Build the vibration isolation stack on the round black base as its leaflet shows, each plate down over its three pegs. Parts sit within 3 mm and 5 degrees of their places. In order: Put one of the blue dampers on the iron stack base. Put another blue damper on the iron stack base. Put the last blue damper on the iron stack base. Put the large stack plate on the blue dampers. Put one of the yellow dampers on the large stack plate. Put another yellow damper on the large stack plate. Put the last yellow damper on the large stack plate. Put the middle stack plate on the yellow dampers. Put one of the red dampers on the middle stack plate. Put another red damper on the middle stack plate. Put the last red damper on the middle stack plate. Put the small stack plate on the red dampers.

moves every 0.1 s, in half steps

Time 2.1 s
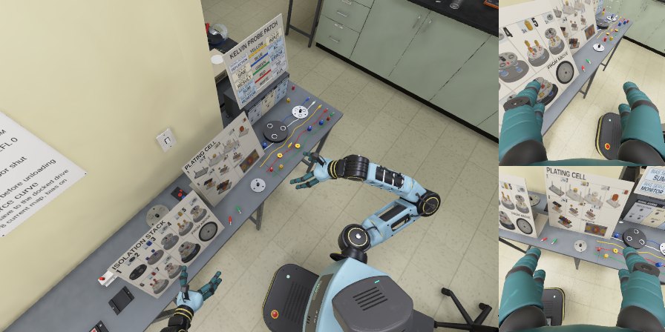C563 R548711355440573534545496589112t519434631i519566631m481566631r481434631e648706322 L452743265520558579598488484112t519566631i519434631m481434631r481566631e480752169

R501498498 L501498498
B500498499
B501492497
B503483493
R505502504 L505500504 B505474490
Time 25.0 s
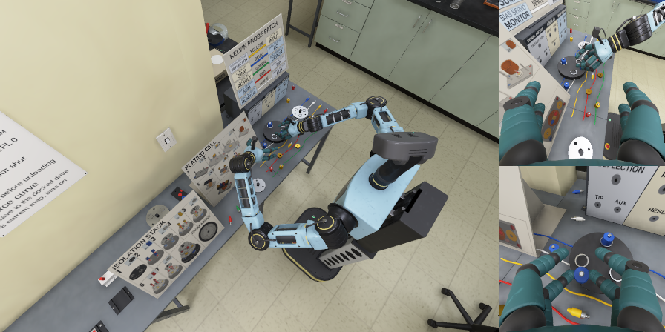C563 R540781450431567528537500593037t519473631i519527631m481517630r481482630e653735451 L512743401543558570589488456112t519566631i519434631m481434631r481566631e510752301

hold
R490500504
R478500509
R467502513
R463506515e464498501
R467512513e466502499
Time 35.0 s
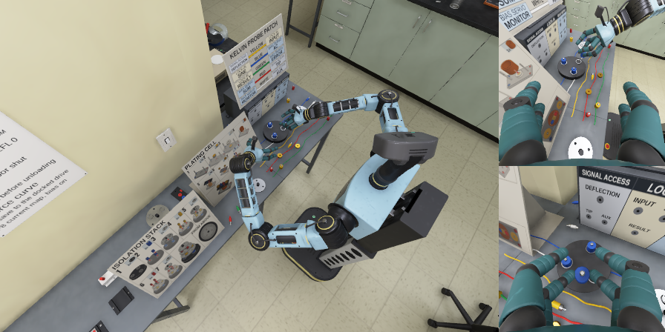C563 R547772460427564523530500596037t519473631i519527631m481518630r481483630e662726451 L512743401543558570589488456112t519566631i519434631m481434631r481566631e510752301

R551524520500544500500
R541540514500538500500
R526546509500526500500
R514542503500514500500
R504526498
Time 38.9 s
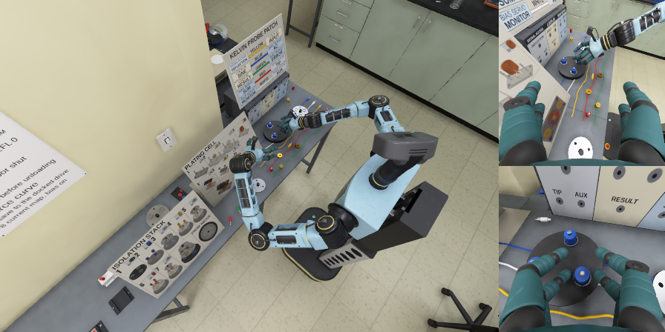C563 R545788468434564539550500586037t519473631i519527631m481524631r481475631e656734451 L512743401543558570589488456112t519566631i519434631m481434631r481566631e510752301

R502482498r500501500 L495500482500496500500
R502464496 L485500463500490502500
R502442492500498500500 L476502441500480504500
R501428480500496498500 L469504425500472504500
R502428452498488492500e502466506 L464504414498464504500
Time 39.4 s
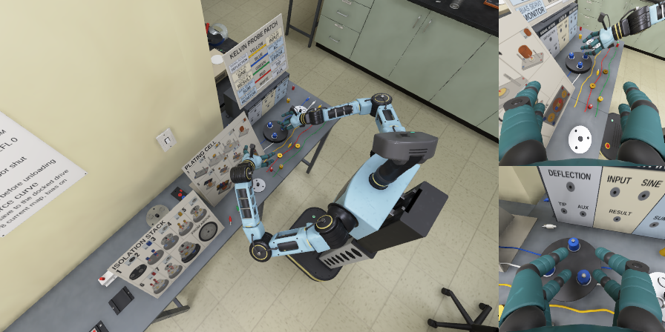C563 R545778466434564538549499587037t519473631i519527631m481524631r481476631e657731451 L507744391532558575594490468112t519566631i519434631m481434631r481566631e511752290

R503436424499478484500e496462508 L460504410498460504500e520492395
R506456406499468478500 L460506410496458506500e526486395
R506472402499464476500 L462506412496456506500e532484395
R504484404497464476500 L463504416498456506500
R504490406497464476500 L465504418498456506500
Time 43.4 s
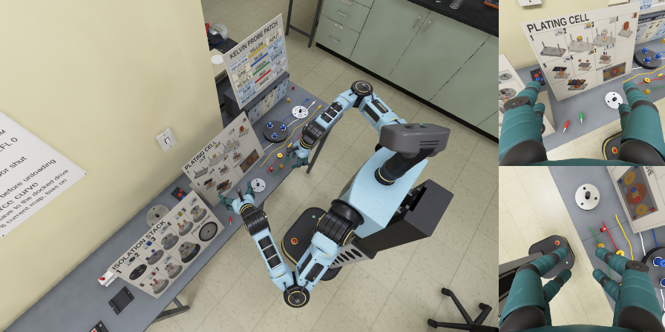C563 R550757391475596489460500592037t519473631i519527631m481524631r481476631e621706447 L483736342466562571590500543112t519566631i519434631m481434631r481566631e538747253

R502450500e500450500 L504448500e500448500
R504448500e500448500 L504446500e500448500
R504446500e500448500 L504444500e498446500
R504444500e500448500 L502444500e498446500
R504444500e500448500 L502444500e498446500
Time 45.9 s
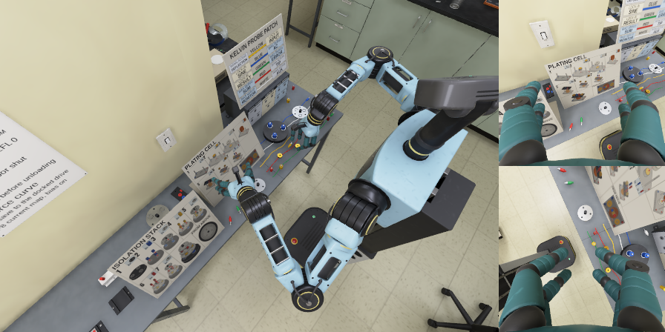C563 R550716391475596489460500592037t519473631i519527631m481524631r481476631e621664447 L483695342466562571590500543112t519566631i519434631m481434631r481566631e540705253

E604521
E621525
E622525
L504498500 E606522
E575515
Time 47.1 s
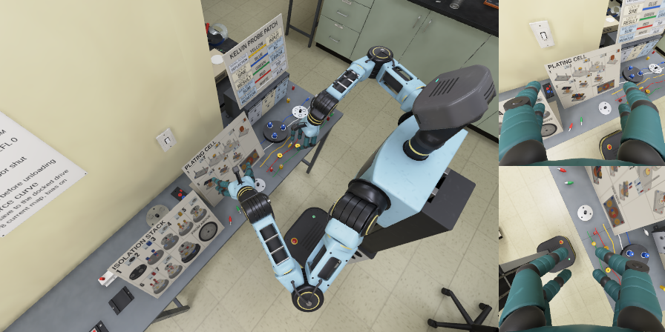C563 R550716391475596489460500592037t519473631i519527631m481524631r481476631e621664447 L483695342466562571590500543112t519566631i519434631m481434631r481566631e540705253

B501502500
B502507501
R501500499 B504516501
B507524502
B509532502
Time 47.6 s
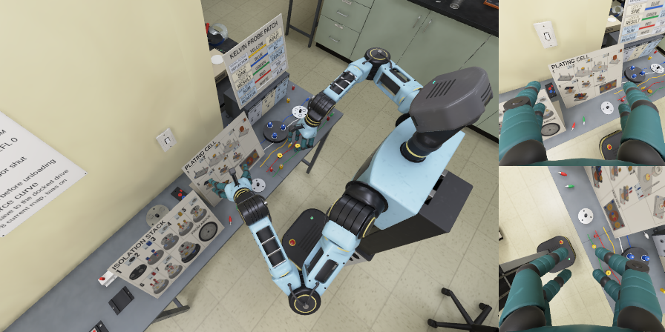C563 R547716389474596489460500592037t519473631i519527631m481524631r481476631e615664444 L480695340466562571590501543112t519566631i519434631m481434631r481566631e534705249

B511539503
B512546503
B514551504
B515554504
B516557504
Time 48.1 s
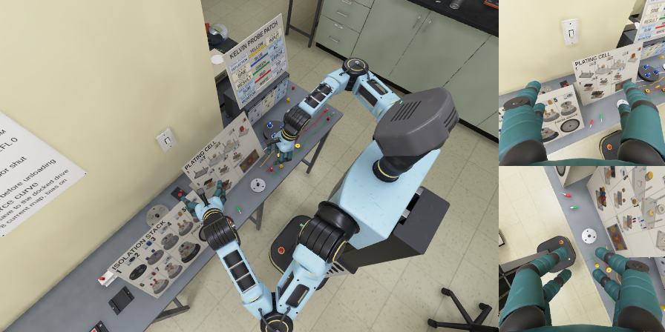C563 R522716372475596489459500591037t519473631i519527631m481524631r481476631e592664430 L456695323465562571590500544112t519566631i519434631m481434631r481566631e513705234

B516560504
B516560504
B516559504
B516558504
B515555504
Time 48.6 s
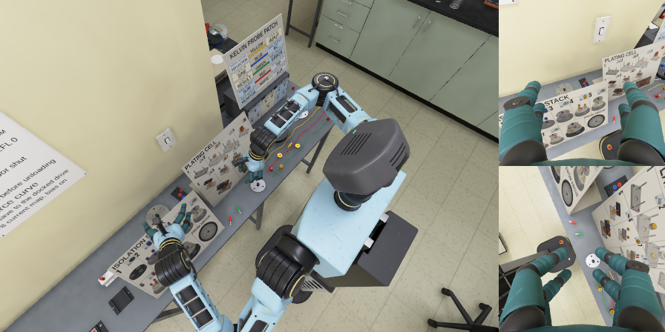C563 R495716355475596489457500590037t519473631i519527631m481524631r481476631e562664412 L430695304464561570589500546112t519566631i519434631m481434631r481566631e487705214

B514550504
B513545504
B511539503
B509532502
B507525502
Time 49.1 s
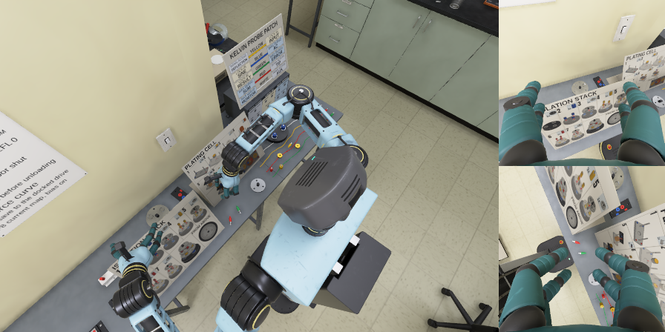C563 R472716338475596488456500590037t519473631i519527631m481524631r481476631e542664399 L407696287463562570588500547112t519566631i519434631m481434631r481566631e468705200

B504517501
B502508500
B504504501
B512508505
B522516509
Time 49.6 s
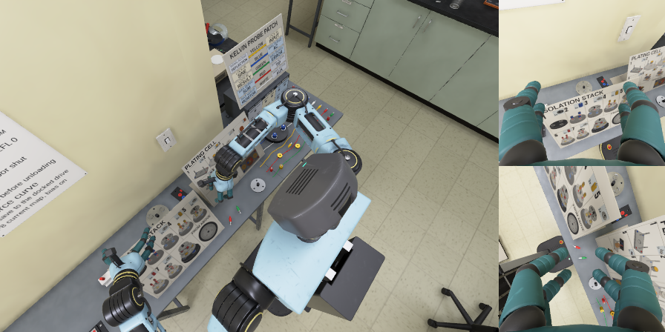C563 R468716336475596488456500590037t519473631i519527631m481524631r481476631e534664396 L403695284463561569588500547112t519566631i519434631m481434631r481566631e462705197

B531525513
B539531516
B545536518
B549538519
B549539520
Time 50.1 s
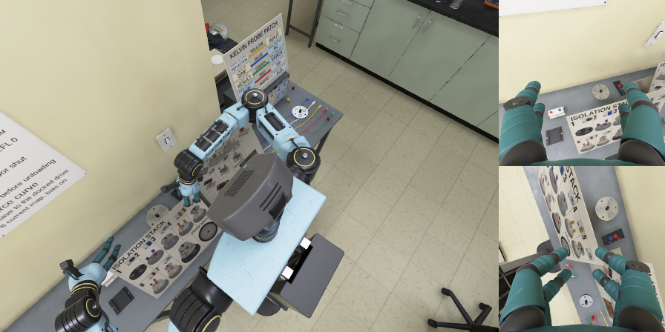C563 R434716331476596486450500587037t519473631i519527631m481524631r481476631e499664395 L373696275458562567585500553112t519566631i519434631m481434631r481566631e440705193

B547538519
B544535517
B538530515
B530523513
B521516509
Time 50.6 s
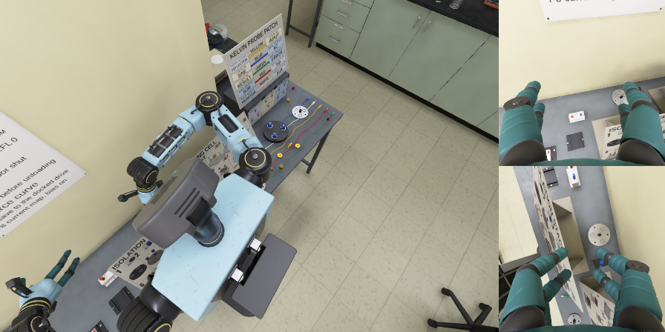C563 R403716324477596485445500583037t519473631i519527631m481524631r481476631e464664393 L345696265455562564582500558112t519566631i519434631m481434631r481566631e418705187

B510508504
hold
hold
hold
hold
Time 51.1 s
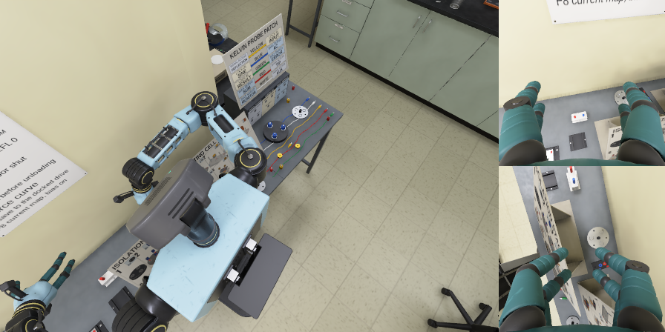C563 R402716324477596485444500583037t519473631i519527631m481524631r481476631e461664393 L345695264454561564581500558112t519566631i519434631m481434631r481566631e415705186

hold
R480504506t500501500i500498500r500501500
R468506513t500508498i500488497m500490498r500511497
R447510521t500505500i500495500m500497501r500503500
R430518528t500509497i500486496m500487496r500513496
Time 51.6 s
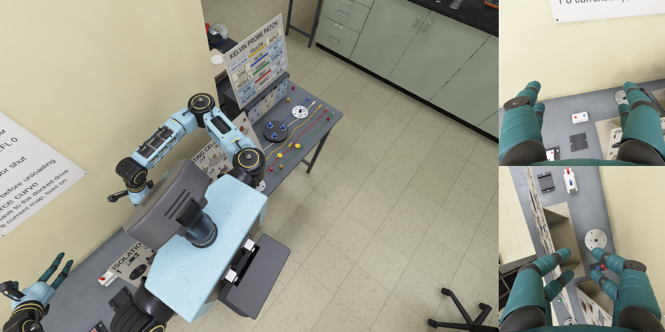C563 R395717326477596485444500583025t519479630i519520630m481519630r481481630e459665391 L343695264454562564581500559112t519566631i519434631m481434631r481566631e415705186

R416540532t500499501i500501501m500501501r500498501
R414568533t500499501i500503501m500503501r500496501
R432596527501502502500e472540470
R455614519r500496501e482546476
R480624513499502503500e493552481
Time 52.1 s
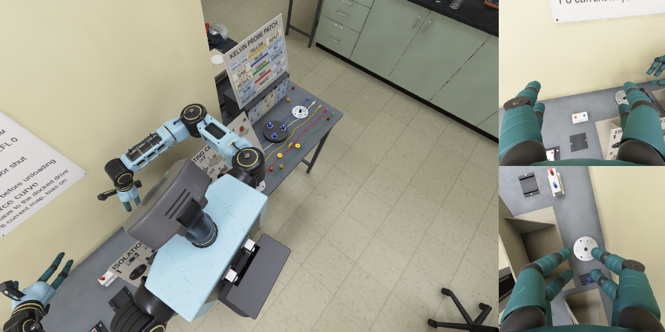C563 R378733331478596485445501583026t519479631i519521631m481521631r481479631e452672385 L343695264454562564581500559112t519566631i519434631m481434631r481566631e415705186

R494628509499502503500
R499632506
R499634506
R499632506499502503500
R500628504e495556463
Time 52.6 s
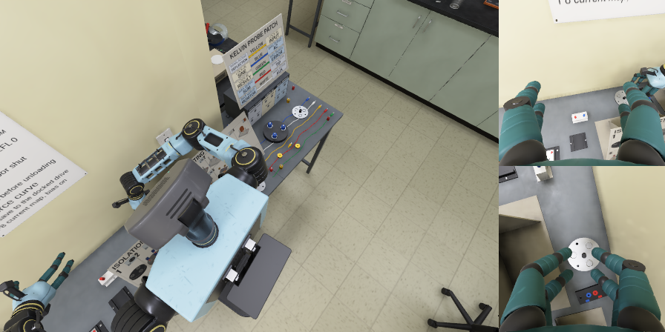C563 R376762333478596485445501584027t519479631i519522631m481521631r481479631e451686379 L343695264454562564581500559112t519566631i519434631m481434631r481566631e415705186

R502616503
R502598503
R502576503501502502500
R502556503
R503532501
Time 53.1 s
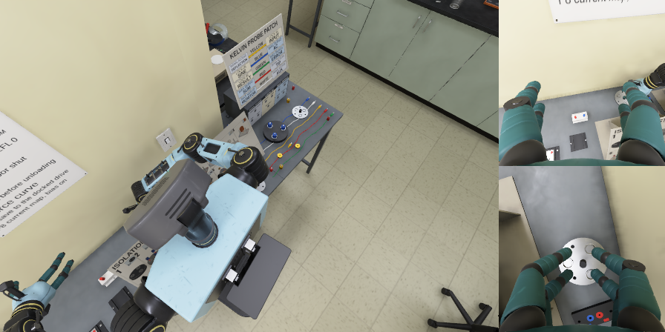C563 R376781334478596485446501584027t519479631i519522631m481521631r481479631e450695371 L343695264454562564581500559112t519566631i519434631m481434631r481566631e415705186

R503514501
hold
hold
hold
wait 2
R502510503
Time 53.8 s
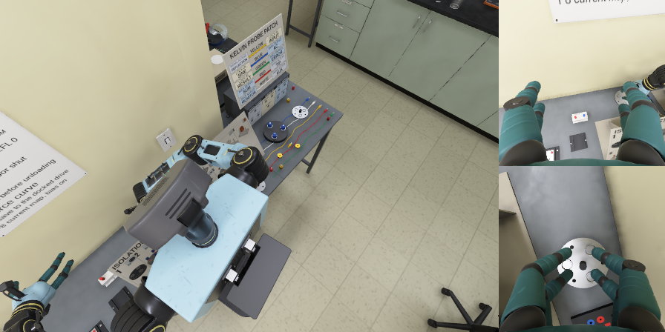C563 R376784334477596485446500584027t519479631i519522631m481521631r481479631e450696370 L343695264454562564581500559112t519566631i519434631m481434631r481566631e415705186

R502524503
R502534503
R504538502
R503536501
R503532501
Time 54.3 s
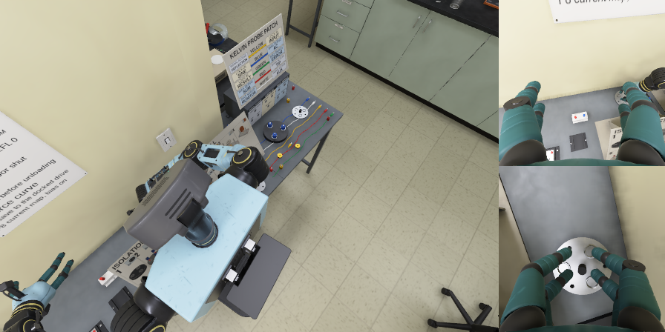C563 R376790334478596485446501584027t519479631i519522631m481521631r481479631e450700366 L343695264454562564581500559112t519566631i519434631m481434631r481566631e415705186

R503526501
R503520501
hold
hold
hold
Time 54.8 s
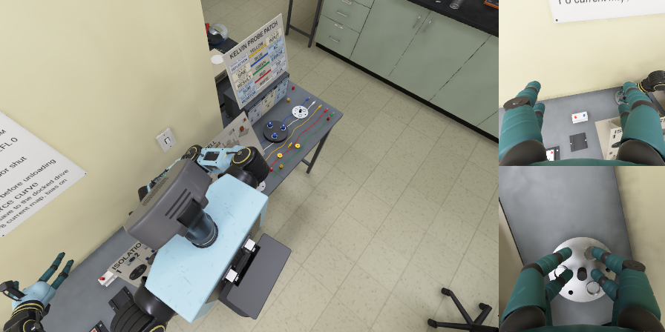C563 R376796334477596485446500584027t519479631i519522631m481521631r481479631e450702363 L343695264454562564581500559112t519566631i519434631m481434631r481566631e415705186

hold
R503500501t500511500i500489500m500489500r500511500
R503502501t500507498i500490497m500490497r500509497
R502502499t500504500i500496500m500496500r500503500
R502502499t500504500i500495500m500498500r500501500
Rt500510497i500487496m500486495r500514496
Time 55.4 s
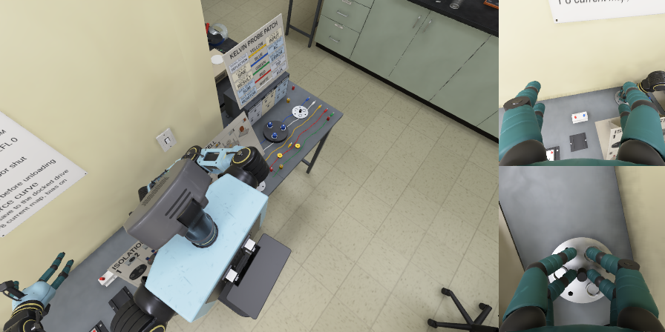C563 R376796334477596485446500584012t519486631i519514631m481515631r481484630e450702362 L343695264454562564581500559112t519566631i519434631m481434631r481566631e415705186

Rt500519491i500474486m500472485r500528486
Rt500522487i500468478m500464477r500535478
Rt500514491i500479485m500469481r500529482
Rt500506496i500488493m500478489r500521489
Rt500486503i500510504m500482492r500516492
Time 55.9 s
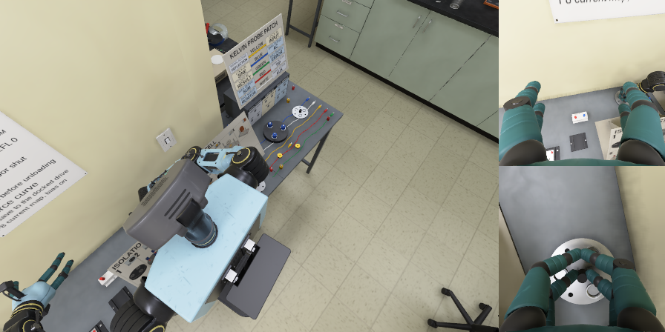C563 R375796334477596485446500584000t519493628i519504627m481513630r481488630e450702362 L343695264454562564581500559112t519566631i519434631m481434631r481566631e415705186

Rt500484503i500513503 L506498501
Rt500487503i500512503
Ri500511502
Ri500507501
hold
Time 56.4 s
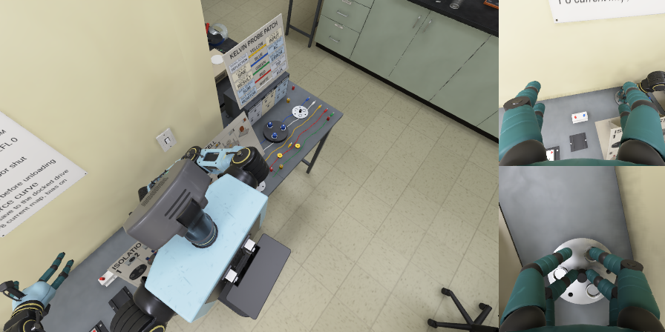C563 R375796334477596485446500584024t519479631i519519631m481513631r481487630e450702362 L343695264454562564581500559112t519566631i519434631m481434631r481566631e415705186

hold
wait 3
R506494501
R506488501
R504478500
R503470498
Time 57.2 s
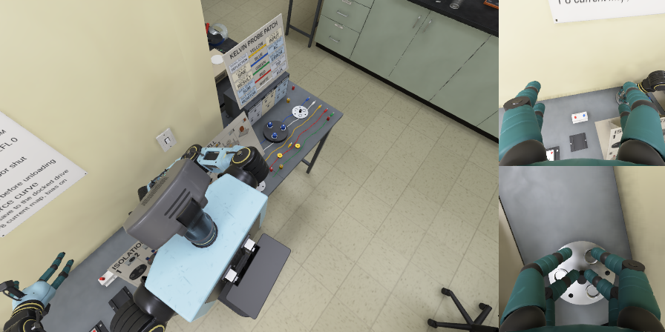C563 R376795334477596485446500584025t519479631i519521631m481511630r481489630e450702364 L343695264454562564581500559112t519566631i519434631m481434631r481566631e415705186

R506466498e496480524
R506468498
R503470498
R504476500
hold
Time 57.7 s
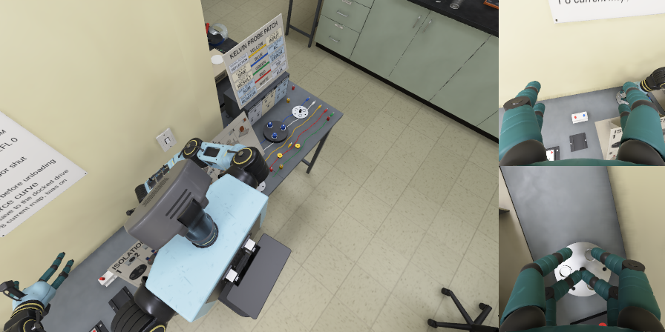C563 R376788334477596485447500585025t519479631i519521631m481505628r481494627e450698368 L343695264454562564581500559112t519566631i519434631m481434631r481566631e415705186

hold
hold
R507502503m500497498r500502499
R509504506i500501500m500517503r500484504
R511508507
R511508507
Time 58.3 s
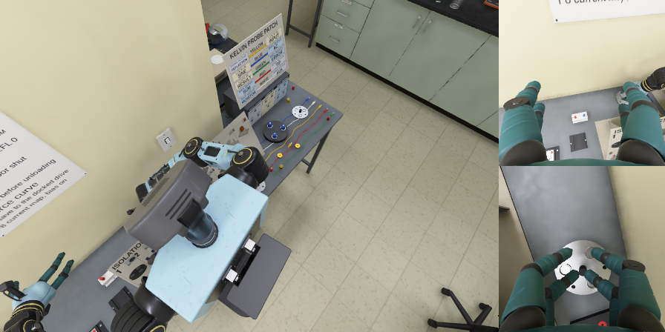C563 R377788334477596485446500584026t519479631i519521631m481511629r481488629e451698369 L343695264454562564581500559112t519566631i519434631m481434631r481566631e415705186

R513508506
R511508507m500502500r500498500
Rm500501500
R507502503
hold
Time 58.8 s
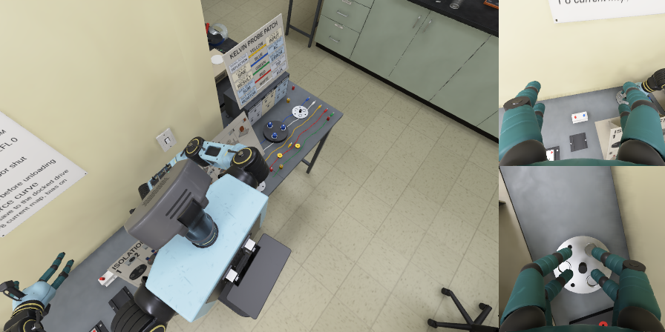C563 R379790335477596485446500584026t519479631i519521631m481522631r481479631e452699370 L343695264454562564581500559112t519566631i519434631m481434631r481566631e415705186

hold
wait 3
R501508502
R498518501
R500524500
R500524500499500503500
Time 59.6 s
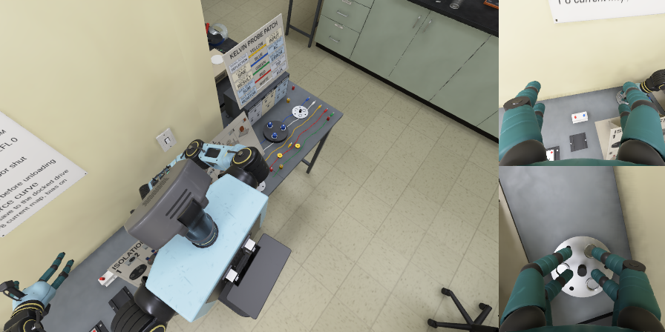C563 R378794335477596485446501584026t519479631i519521631m481522631r481479631e452700368 L343695264454562564581500559112t519566631i519434631m481434631r481566631e415705186

R503520501
R503516501
hold
hold
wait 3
Rt500510500i500489500m500489500r500510500
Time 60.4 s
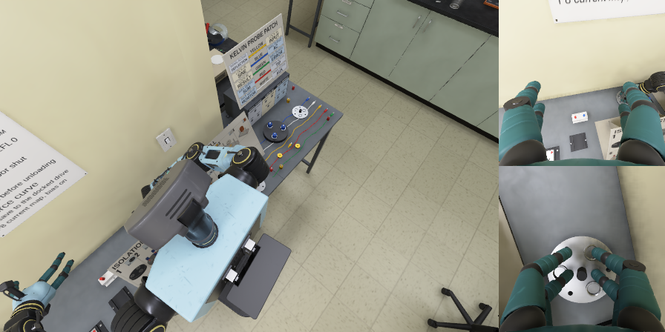C563 R378796335476596485446500584026t519479631i519521631m481522631r481479631e452702366 L343695264454562564581500559112t519566631i519434631m481434631r481566631e415705186

Rt500506499i500491498m500491498r500508498
Rt500515494i500478491m500478491r500522491
Rt500522489i500467481m500467481r500533481
Rt500522488i500468479m500466478r500535478
Rt500514493i500480488m500469482r500531482
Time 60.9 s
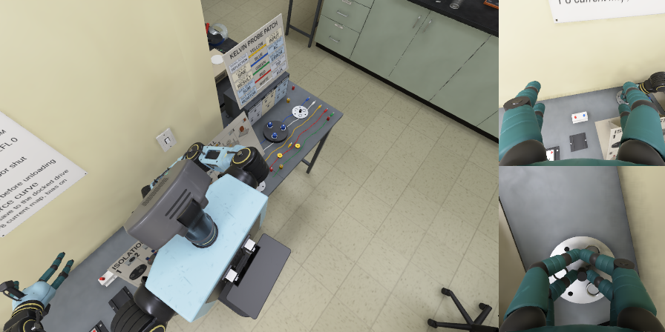C563 R378797335476596485446500584000t519493627i519503625m481513629r481487629e452702366 L343695264454562564581500559112t519566631i519434631m481434631r481566631e415705186

Rt500507497i500489494m500478489r500523489
Rt500501500i500498499m500486495r500514495
Rt500494502i500508503m500496499r500504499
Rt500493503i500510504m500498500r500502500
hold
Rt500506498i500492496m500484493r500516493
Rt500517491i500476485m500471483r500530483
